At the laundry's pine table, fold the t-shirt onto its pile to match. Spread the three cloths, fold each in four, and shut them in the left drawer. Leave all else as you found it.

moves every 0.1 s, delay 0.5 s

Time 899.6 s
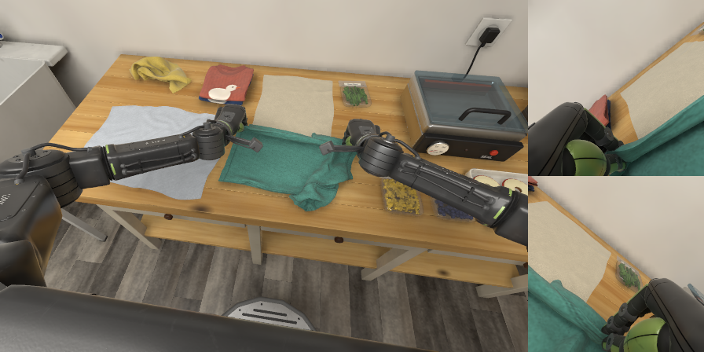C557 R558638362504595532512468594000t516541625i523553626m508552626r488547621l472549609e609587270 L484641381510590543480544413000t513453624i522449626m504449627r487453622l473451609e408588298 E508556

hold
R500500499
Rt506545472m497486492 Lt508456473i496525487m501516491
Rt504536480i497480491m497490494r500504501l500504500 L499499498497500501500t507466481i496520490m501510493r500497500l499496501
Rt502511494i498497497m498503498r500508500l499510501 L499498498493500502500t503492495i498503497m500496498r499489501l498491501
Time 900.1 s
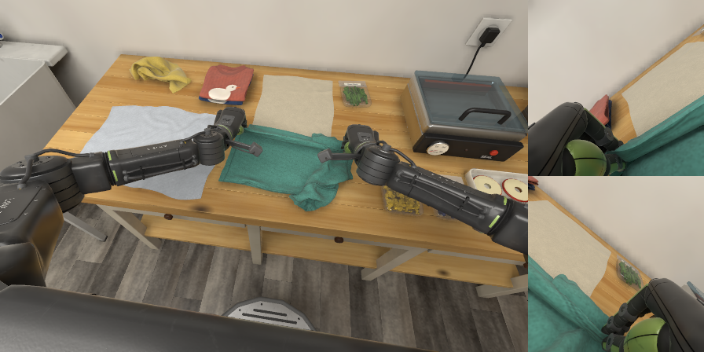C557 R558641361505594534512466593000t516541625i523553626m508552626r488547621l472549609e609589268 L483642381510588546481547414000t513453624i522449626m504449627r487453622l473451609e408590297 E508556

R500499499499500500500t501488499i499512499m500516500r499518500l500519500 L500497497489500502500t502514500i499486500m499487499r500485500l499480501
R500499499497500501500t501482500i500512499m500516500r500515500l500516500 L500498496486500503500t501522500i499484500m499485499r500482501l500485500
R500498499495500501500t501480501i500515499m500513500l501509499 L499498494484500503500t502525500i499484499m500487498r501489499l501491499e510479516
R500498499494500501500t500490501i500507500m500504500r501506500l501505499 L499497493484500503500t500513500i499493499m500494499r500494499l501495499
R500498498493500501500t500498500i500502500r500504500 L499497491485500503500t500504500i500498500
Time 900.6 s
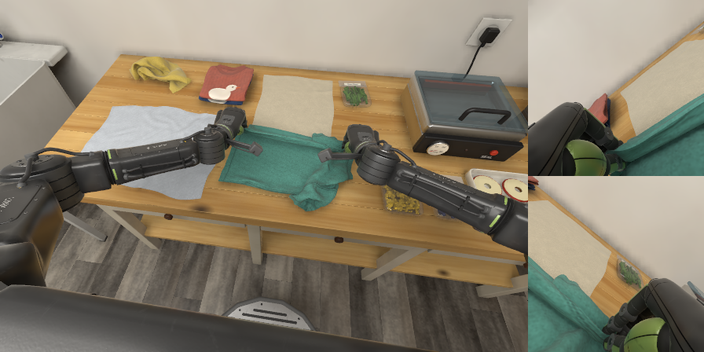C557 R558641361505594534512466593000t514542624i521554627m504553625r488551622l472553610e609589268 L483642380509591541480542412000t514452624i523448626m505447627r487449622l471447610e408589298 E508556

R499498497493500502500l500502500e496491511 L499499489486500503500t500499501i500501501m500501501l501498500
R499496497493500502500 L498499488488500503500
R500495497493500502500t500501500 L498499488490500502500i500501500
R499493497493500502500 L498500489493500501500t500499500
R499491497493500501500 L498500489
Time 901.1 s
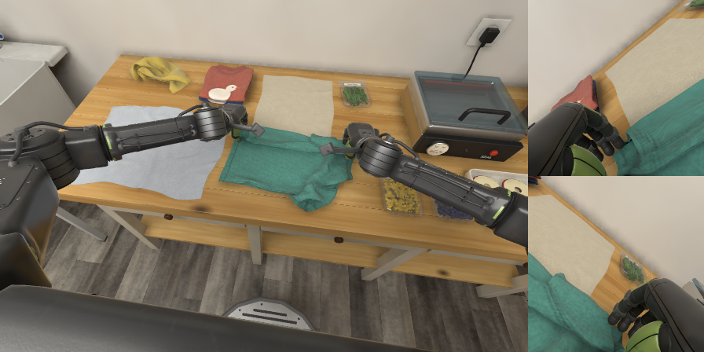C557 R558640361503596526513473596031t515524625i521570625m504569625r488567622l472570609e609587269 L482641378504598518479518404031t515477624i521431625m504431625r487432622l472430609e410581303 E508556

R499489498493500501500 L498499490
R500487499494500501500 L498499492
R500490499496500501500 L499499494
hold
hold
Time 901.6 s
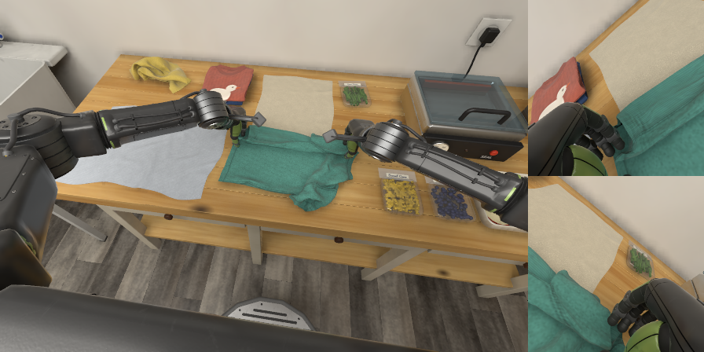C557 R558638360500599513514487598028t515525624i521568625m504569625r487569622l472571609e609583272 L481641372500600500479500402028t515475625i521432625m504432626r487431621l473429609e411576305 E508556

R500497498499498500500 L499496498500501500500
R501492498498496500500 L498490497500503500500
R503485497498495499500 L496483496500504500500
R505481496497492499500 L494479494500506500500e495487501
R507480495497489499500 L491478492501508500500
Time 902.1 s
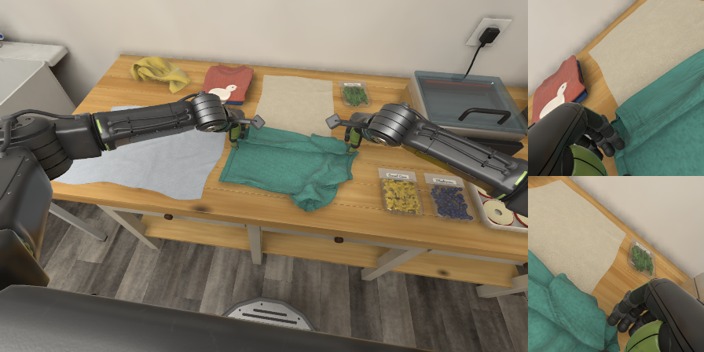C557 R558633360499600506514494599028t515525624i521568625m504569625r487569622l472571609e609579274 L481641369500600500479500402028t515475624i521432625m504432626r487431621l473429609e409576304 E508556

R509481495498486499500 L489479491501509500500
R511483494499484499500 L487481489500511500500
R512484494499482500500 L486481489500512500500
R513486494499482500500e507489495 L484482487500513500500
R515486494500482500500e506489496 L483483486500513500500
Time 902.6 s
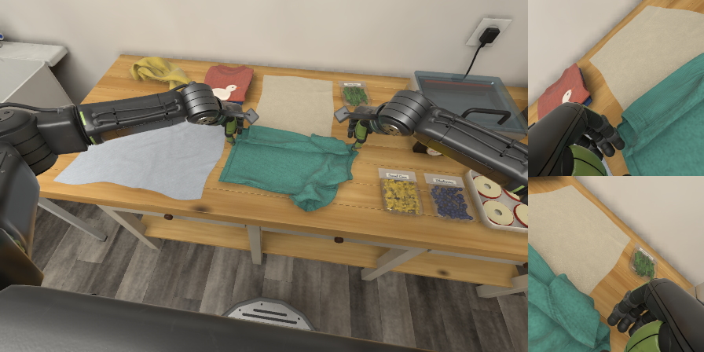C557 R560627359499600502504498600028t515525624i521568625m504569625r487569622l472571609e611575274 L479634368500600500471500404028t515475624i521432625m504432626r487431621l473429609e405572304 E508556

R516488493500482500500 L481485484500513500500
R517489493500481500500 L480487483500512500500
R519491493500481500500 L479489482500512500500
R519492493500482501500 L478491481500512500500
R518494494500484501500 L479494482500511500500
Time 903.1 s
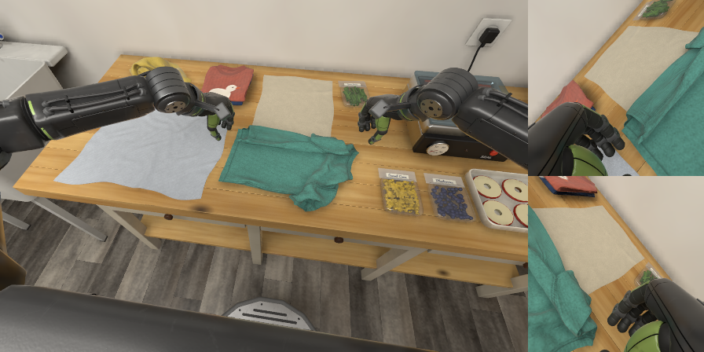C557 R566619356500600500473500596028t515525624i521568625m504569625r487569622l472571609e617568269 L471623363500600500452500413028t515475624i521432625m504432626r487431621l473429609e395566298 E508556

R516497494500487500500 L482496484500510500500
R511499495500490500500 L486499487499507501500
R508500496500493500500 L490500491499504501500
L495500495500502500500
hold
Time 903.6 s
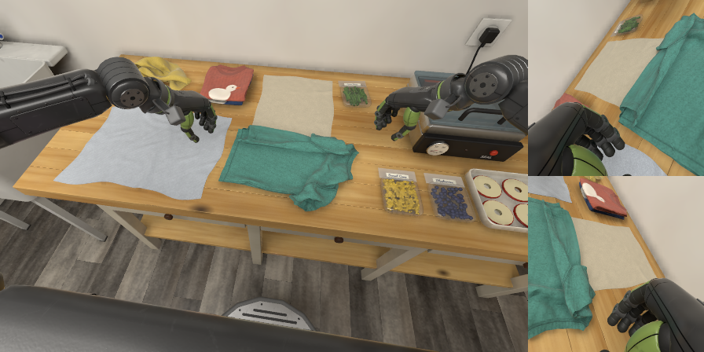C557 R576613354500600500443500582028t515525624i521568625m504569625r487569622l472571609e622565264 L460617354500600501433501426028t515475624i521432625m504432626r487431621l473429609e384561287 E508556

hold
R497501501500502499500
R495502504499504499500
R491504507499507499500
R487506510498510499500
